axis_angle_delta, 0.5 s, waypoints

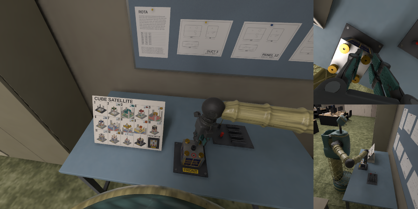R 553 -77 145, -1 1 -100, 38 -93 -1, 27. Base. Camera 130 24 746, 70 22 -68, 30 -95 0

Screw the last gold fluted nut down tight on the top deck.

position: 0.0 0.0 0.0; rotation: 0.00 -0.01 1.00 59.4
base: 0.0 0.0 0.0
